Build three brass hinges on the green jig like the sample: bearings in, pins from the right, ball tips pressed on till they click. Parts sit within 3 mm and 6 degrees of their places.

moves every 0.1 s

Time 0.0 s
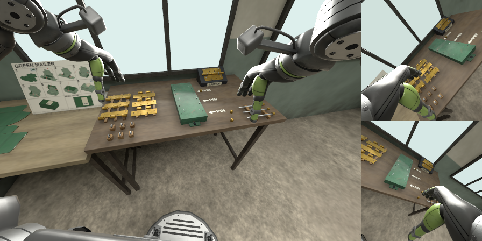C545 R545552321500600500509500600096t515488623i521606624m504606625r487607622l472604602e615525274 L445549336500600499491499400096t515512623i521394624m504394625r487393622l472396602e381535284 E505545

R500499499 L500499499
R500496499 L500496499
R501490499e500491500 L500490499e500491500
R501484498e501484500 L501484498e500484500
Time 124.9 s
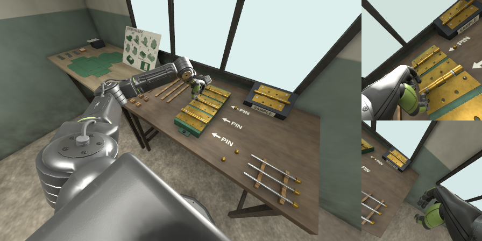C550 R618550261500600500560500580022t515528624i523565625m506565625r490540566l479539559e619540176 L520606385504600498438501422016t517475607i517431607m507457574r490459564l478460557e433572342 E537550

L453488510500499501500r500500502
L448495511l500500502
L447499512r500501501
L447501512501500501500r500501501
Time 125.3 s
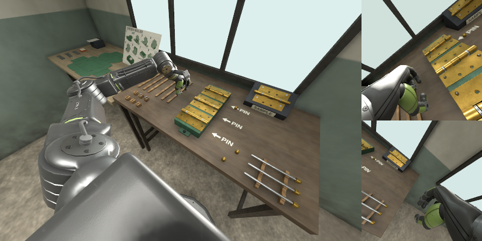C550 R618550261500600500560500580022t515528624i523565625m506565625r490540566l479539559e619540176 L498604390503600498439500421016t517475607i517431607m507457574r490459566l478460559e418567336 E537550

L447500512501499501500l501501501
L448500511
L448499512
L448499512500499501500
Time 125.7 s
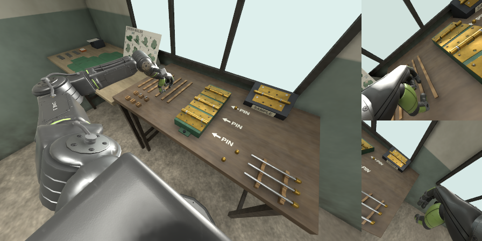C550 R618550261500600500560500580022t515528624i523565625m506565625r490540566l479539559e619540176 L476604395502600499439500421016t517475607i517431607m507457574r490460566l479461560e404559327 E537550

L447500512501499501500
L448501511
L448500511500500501500
L448500512500499501500
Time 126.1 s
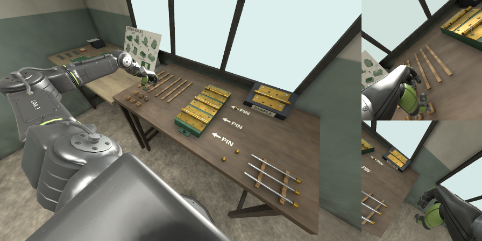C550 R618550261500600500560500580022t515528624i523565625m506565625r490540566l479539559e619540176 L453605400501600499440500420016t517475607i517431607m507457574r490460566l479461560e397551320 E537550

L450504511
L453510510501500501500
L466516508501500501500
L483521504
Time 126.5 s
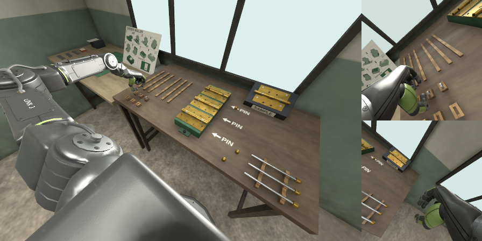C550 R618550261500600500560500580022t515528624i523565625m506565625r490540566l479539559e620540176 L436610404500600500441500420016t517475607i517431607m507457574r490460566l479461560e395547317 E537550

L495518500
hold
L501500499
hold
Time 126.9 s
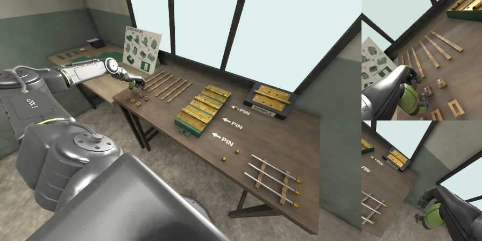C550 R618550261500600500560500580022t515528624i523565625m506565625r490540566l479539559e619540176 L435614404500600500441500420016t517475607i517431607m507457574r490460566l479461560e395548317 E537550

hold
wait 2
L502498499
hold
L502499500
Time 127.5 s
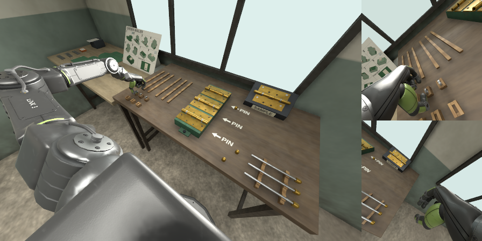C550 R618550261500600500560500580022t515528624i523565625m506565625r490540566l479539559e619540176 L436614404500600500441500420016t517475607i517431607m507457574r490460566l479461560e395548317 E537550

L501499500
hold
L500500499
L500507499
L500513499500501500500
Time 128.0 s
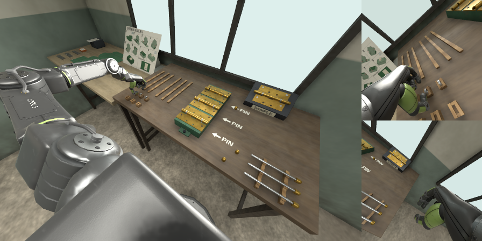C550 R618550261500600500560500580022t515528624i523565625m506565625r490540566l479539559e619540176 L436615404500600500441500420016t517475607i517431607m507457574r490460566l479461560e395549318 E537550

L500515500t500496499i500503499m500500499r500500499l500500499
L500513500t501498499i500501500m499500500r500500499l500499500
L501507499t501496498i501504499m500500499l500500499
L501501499t501493497i501507497m500500497r500500497l500500497
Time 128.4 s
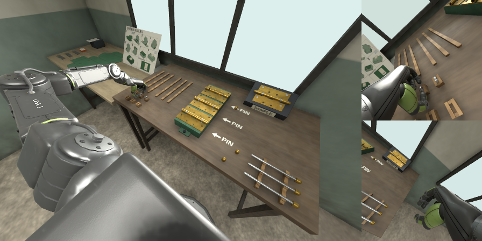C550 R618550261500600500560500580022t515528624i523565625m506565625r490540566l479539559e619540176 L436621404500600500440500420012t517472606i517433607m506457574r490460566l479461559e396550319 E537550

Lt500499500i500502500m500500501r500499500l501500500
Lt500497500i500503500m500500498r500499498l500499498
Lt500505502i500502502m500500502r500500502l500500502
hold
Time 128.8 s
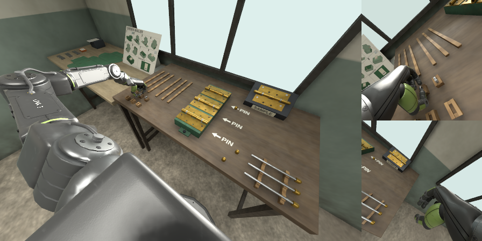C550 R618550261500600500560500580022t515528624i523565625m506565625r490540566l479539559e619540176 L436621404500600500440500420006t518469605i518438607m506457572r490459564l479460558e396550319 E537550

Li500504501
Li501504500
Li501505500
Lt500498499i500502499
